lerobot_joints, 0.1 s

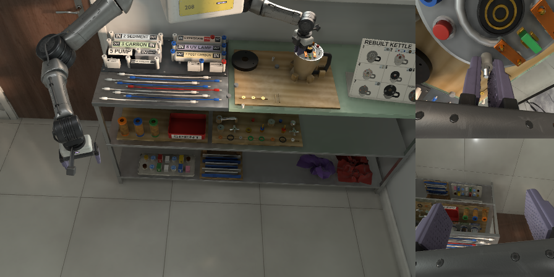R joints 33 62 -36 82 67 -87 8, 490 -539 365, 0 0 -100, 0 -100 0, 94. L joints -43 -2 59 110 35 -85 48, -33 524 198, 0 0 -100, 98 22 0, 13. Torso joints 693. Base. Camera 1278 -337 1456, -57 17 -80, 26 97 2
{"right_j1.pos": 33.1, "right_j2.pos": 62.3, "right_j3.pos": -36.0, "right_j4.pos": 81.8, "right_j5.pos": 67.2, "right_j6.pos": -87.2, "right_j7.pos": 8.3, "right_grip.pos": 100, "left_j1.pos": -42.5, "left_j2.pos": -1.8, "left_j3.pos": 59.3, "left_j4.pos": 110.3, "left_j5.pos": 34.7, "left_j6.pos": -85.1, "left_j7.pos": 47.6, "left_grip.pos": 14, "t1.pos": 693.4, "forward.pos": 0.0, "left.pos": 0.0, "turn_left.pos": 0.0}

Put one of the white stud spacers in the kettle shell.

{"right_j1.pos": 33.1, "right_j2.pos": 62.3, "right_j3.pos": -36.0, "right_j4.pos": 81.8, "right_j5.pos": 67.2, "right_j6.pos": -87.2, "right_j7.pos": 8.3, "right_grip.pos": 100, "left_j1.pos": -42.5, "left_j2.pos": -2.0, "left_j3.pos": 59.4, "left_j4.pos": 110.2, "left_j5.pos": 35.0, "left_j6.pos": -84.6, "left_j7.pos": 47.2, "left_grip.pos": 30, "t1.pos": 693.4, "forward.pos": 0.0, "left.pos": -0.1, "turn_left.pos": 0.0}
